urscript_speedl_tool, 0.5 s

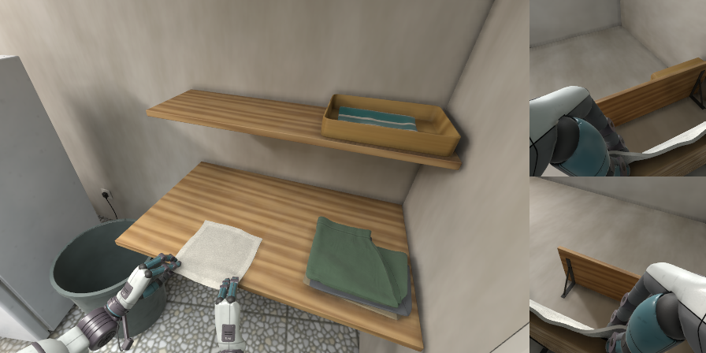R -92 714 437, -2 25 97, 0 -97 25, 0, tips 21 46 155, 30 65 155, 5 65 156. L -283 714 506, 64 24 73, -16 97 -17, 0, tips 21 -45 154, 30 -64 155, 6 -63 155. Base. Camera 1504, 1 57 82, 100 -2 0

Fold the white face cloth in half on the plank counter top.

speedl(in_tool([0.000, 0.000, 0.000, 0.00, 0.00, 0.00]), a=5) # right
rq_move(255) # right
set_thumb([0.001, 0.012, -0.005]) # right
set_index([-0.001, -0.009, -0.002]) # right
set_middle([0.001, -0.005, -0.003]) # right
speedl(in_tool([-0.001, 0.000, 0.001, 0.00, 0.00, 0.00]), a=5) # left
rq_move(255) # left
set_thumb([0.001, -0.005, -0.003]) # left
set_index([0.000, 0.004, -0.002]) # left
set_middle([0.000, 0.002, -0.001]) # left
set_base([0.000, 0.000, 0.000])
